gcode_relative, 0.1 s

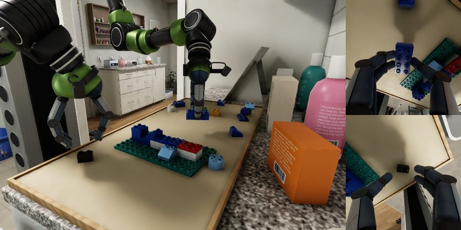R 429 -213 74, -3 -4 -100, -52 -85 4, 43, tips 0 -31 145, 12 30 147, -12 29 147. L 584 50 84, -1 4 -100, 41 -91 -5, 26, tips 0 21 144, 12 -22 146, -12 -21 146. Base. Camera 794 -476 251, -46 84 -30, 88 48 0

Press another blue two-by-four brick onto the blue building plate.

T1 G91 G1 X0.0 Y0.0 Z0.0 A0.0 B0.0 C0.0 S44.0
T2 G91 G1 X-1.6 Y-21.2 Z2.5 A0.3 B0.2 C-5.3 S11.0
